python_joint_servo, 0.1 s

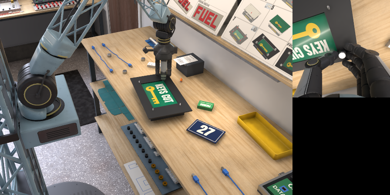R joints 3 34 27 109 -22 42 -30, 655 194 78, 0 0 -100, 40 92 0, 20, tips 0 -20 175, 30 16 176, 0 24 179, -30 14 176. Torso joints 488. Camera 99 -1019 869, 29 77 -57, 93 -37 -2
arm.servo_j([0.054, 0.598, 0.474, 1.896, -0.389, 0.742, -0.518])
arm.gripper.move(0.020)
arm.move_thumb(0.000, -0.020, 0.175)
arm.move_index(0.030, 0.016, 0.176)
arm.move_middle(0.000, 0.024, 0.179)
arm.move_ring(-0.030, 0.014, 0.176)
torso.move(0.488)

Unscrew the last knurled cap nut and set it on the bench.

arm.servo_j([0.132, 0.623, 0.578, 1.893, -0.471, 0.766, -0.870])
arm.gripper.move(0.006)
arm.move_thumb(0.000, -0.012, 0.171)
arm.move_middle(0.000, 0.013, 0.175)
